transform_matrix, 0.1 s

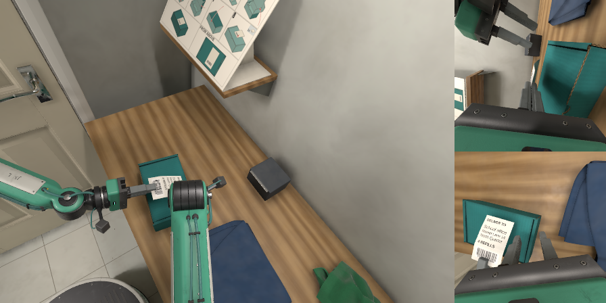R 571 56 136, 15 24 -96, 12 -97 -22, 36. L 512 171 137, 94 -27 -22, -20 8 -98, 0. Base. Camera 427 -172 803, 45 39 -81, 77 -62 13
right matrix: 0.982 0.115 0.152 0.571 0.076 -0.968 0.240 0.056 0.175 -0.225 -0.959 0.136; gripper: 0.036
left matrix: -0.276 -0.202 0.940 0.512 -0.961 0.079 -0.265 0.171 -0.020 -0.976 -0.216 0.137; gripper: 0.000
base: 0.000 0.000 0.000

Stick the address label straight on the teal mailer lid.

right matrix: 0.991 -0.055 0.125 0.584 -0.078 -0.981 0.180 0.075 0.113 -0.188 -0.976 0.132
left matrix: -0.276 -0.202 0.940 0.515 -0.961 0.079 -0.266 0.174 -0.020 -0.976 -0.216 0.127
